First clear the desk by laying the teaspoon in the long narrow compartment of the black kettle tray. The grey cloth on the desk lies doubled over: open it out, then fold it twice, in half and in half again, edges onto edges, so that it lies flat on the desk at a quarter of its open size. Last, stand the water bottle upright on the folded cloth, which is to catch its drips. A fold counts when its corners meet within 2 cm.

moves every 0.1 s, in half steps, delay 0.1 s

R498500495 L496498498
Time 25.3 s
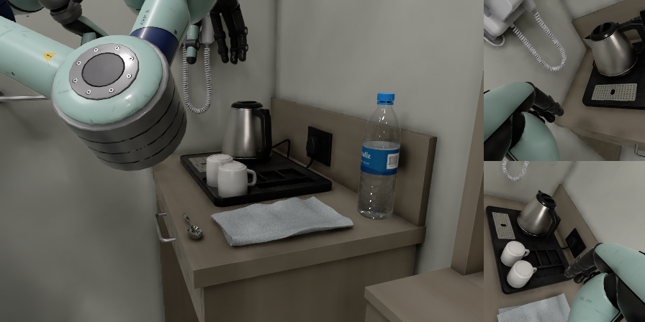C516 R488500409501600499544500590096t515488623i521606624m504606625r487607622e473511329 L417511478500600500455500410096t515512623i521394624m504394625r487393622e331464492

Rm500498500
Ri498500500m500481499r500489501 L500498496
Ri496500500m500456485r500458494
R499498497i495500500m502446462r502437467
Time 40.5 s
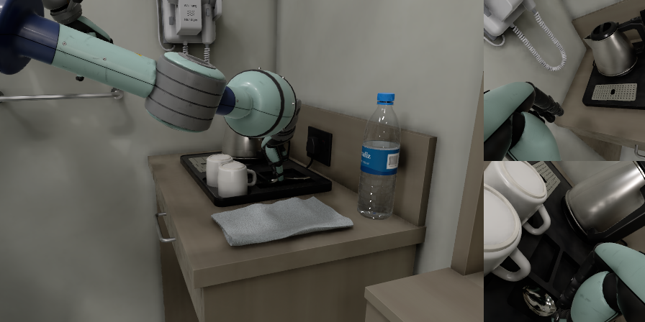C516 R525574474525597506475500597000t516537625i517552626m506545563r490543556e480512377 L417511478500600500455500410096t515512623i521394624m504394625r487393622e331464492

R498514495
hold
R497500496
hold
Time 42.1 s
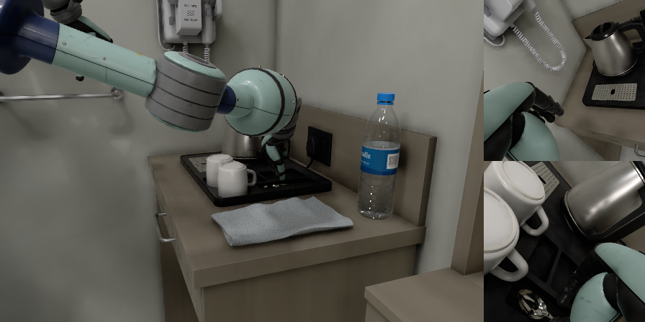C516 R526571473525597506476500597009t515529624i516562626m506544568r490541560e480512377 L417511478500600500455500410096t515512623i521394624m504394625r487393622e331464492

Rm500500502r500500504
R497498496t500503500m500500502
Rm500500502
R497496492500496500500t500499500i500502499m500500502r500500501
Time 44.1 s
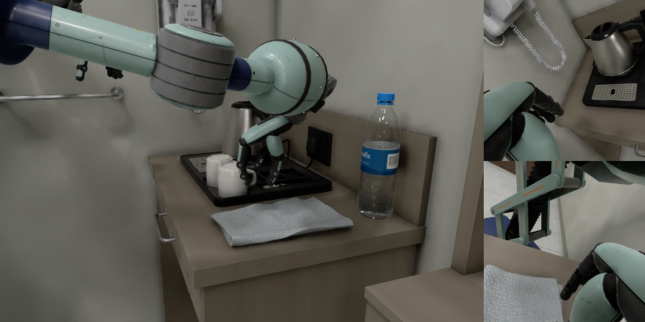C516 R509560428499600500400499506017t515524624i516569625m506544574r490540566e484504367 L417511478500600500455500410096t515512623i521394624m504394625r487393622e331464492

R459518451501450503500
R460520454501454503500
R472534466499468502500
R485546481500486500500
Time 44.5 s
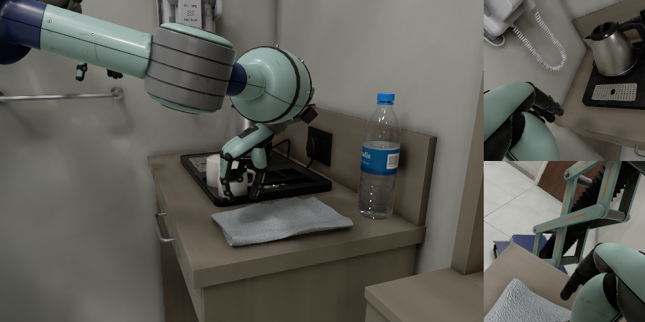C516 R501565419498600500404499471017t515524624i516569625m506544574r490540566e484504361 L417511478500600500455500410096t515512623i521394624m504394625r487393622e331464492

R493534492500496500500
hold
hold
hold
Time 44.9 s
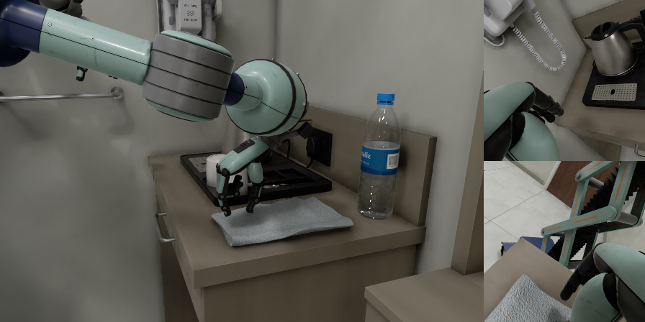C516 R500571418498600499405498468017t515524624i516569625m506544574r490540566e483506360 L417511478500600500455500410096t515512623i521394624m504394625r487393622e331464492

hold
R492520503
R489542508501500498500
R491542505
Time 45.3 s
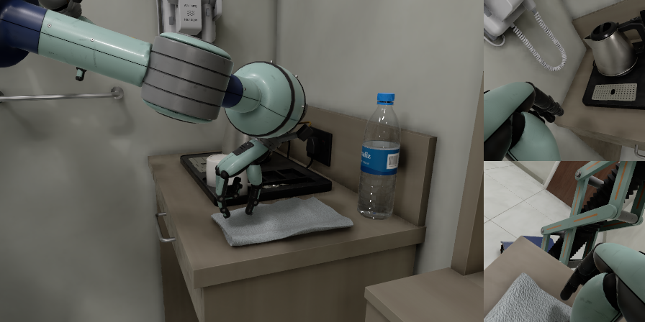C516 R499574419498600499405498468017t515524624i516569625m506544574r490540566e483507361 L417511478500600500455500410096t515512623i521394624m504394625r487393622e331464492

R496526498
R497512496
hold
Ri499501500
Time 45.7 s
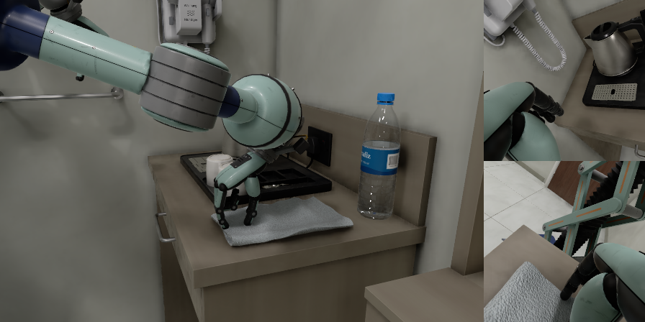C516 R498578419499600500405499468018t515524624i516569625m506544574r490540566e482510363 L417511478500600500455500410096t515512623i521394624m504394625r487393622e331464492

hold
Rt500502500i500499500
Rt500505500i500495500
hold
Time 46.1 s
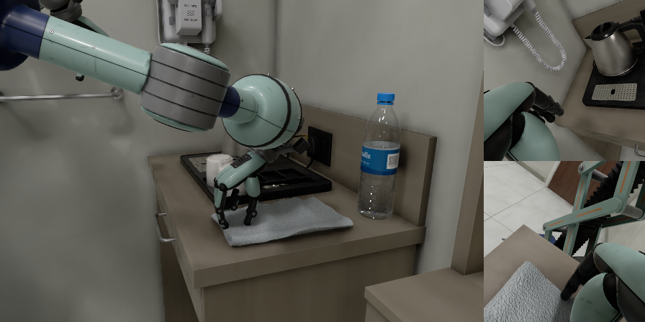C516 R499578420499600500405499468017t515524624i515569625m506544574r490540566e482510363 L417511478500600500455500410096t515512623i521394624m504394625r487393622e331464492

Rt500505500i500495500
Rt500505500i501495500
Rt500505500i501494500
Rt500505500i501494500
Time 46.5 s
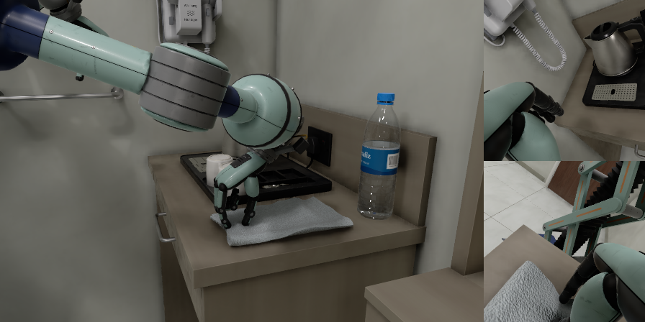C516 R498578420499600500405499468010t515529625i516564626m506544574r490540566e482510363 L417511478500600500455500410096t515512623i521394624m504394625r487393622e331464492

Rt500506500i500494500
Rt500506500i500493500
Rt500507499i501492499
Rt500508499i501491498
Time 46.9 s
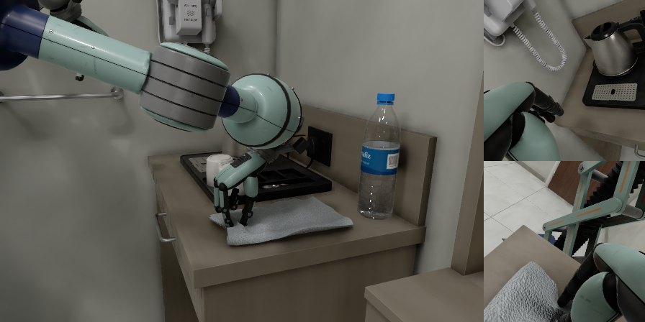C516 R498578419499600500405499468004t515533625i515559627m506544574r490540566e482510363 L417511478500600500455500410096t515512623i521394624m504394625r487393622e331464492

Rt500503499
Rt501507498i502491497r500500499
Rt501511497i502487496m500500497r500500497
R497502496t501511497
R497494496m500500497r500500497
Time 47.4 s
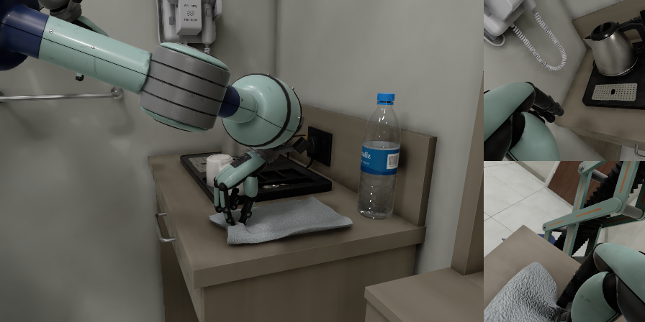C516 R498578420499600500405499468000t515535625i516556626m506544573r490541565e482510363 L417511478500600500455500410096t515512623i521394624m504394625r487393622e331464492

R499482497i502488496m500500497r500500497
R501466498m500500497e504488524
R503458499m500500497r500500497e502490523
R504470497m500500497e500498527
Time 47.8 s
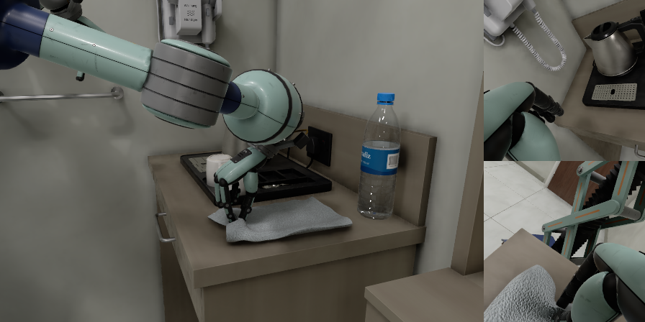C516 R499575420499600500405499468000t515535625i516555626m507544569r490541561e482508362 L417511478500600500455500410096t515512623i521394624m504394625r487393622e331464492

Rm500500497r500501497
R497498496m500500497
Rm500500497r500501498
Rm500501498r500501498
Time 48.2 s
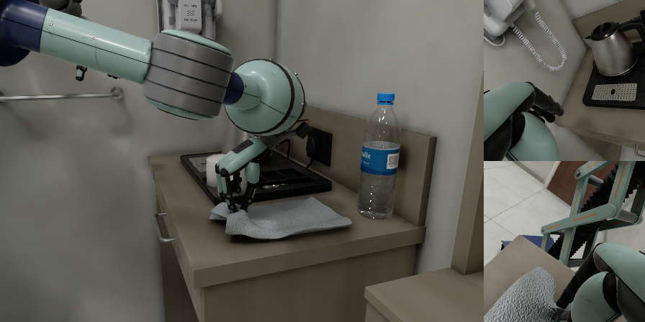C516 R499571420499600500405499468000t515535625i516555626m507544565r490541557e483506362 L417511478500600500455500410096t515512623i521394624m504394625r487393622e331464492

R502484496500506500500r500501499
R516438494500526500500m500501499r500501499
R529394494501544498500
R534380490501552498500
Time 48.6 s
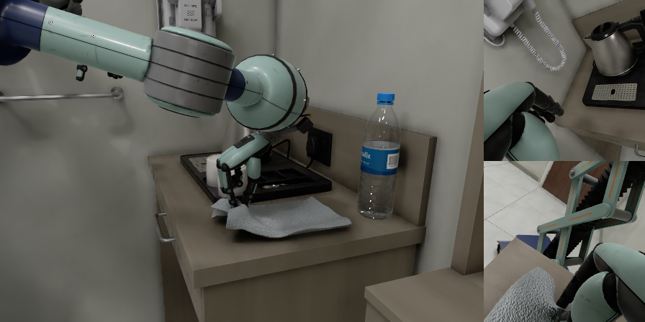C516 R501566420499600499403499475000t514535625i516555626m507545563r490543556e483504360 L417511478500600500455500410096t515512623i521394624m504394625r487393622e331464492

R534386485501552498500
R536398482500552500500
R535412477500554500500
R536428471500556500500
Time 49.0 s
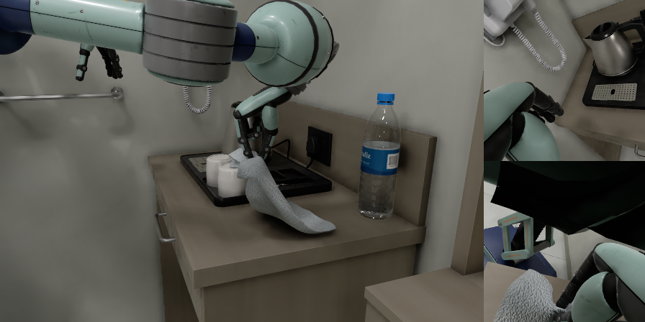C516 R508542417500600500401500513000t513535625i516555626m507545563r490543555e485495352 L417511478500600500455500410096t515512623i521394624m504394625r487393622e331464492

R537438465501556498500
R536442462501556498500
R534442461500556500500
R536446462502556501500
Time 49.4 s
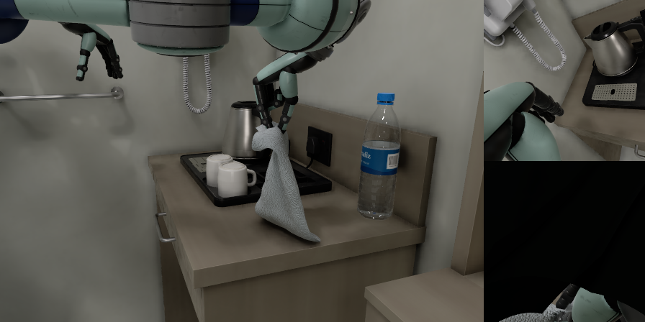C516 R517528411500600500414501552000t511535624i516554626m507545563r490543555e484487342 L417511478500600500455500410096t515512623i521394624m504394625r487393622e331464492

R537454460503556499500t505510497
R538470454501554498500
R538488445500554500500
R539508437500556500500
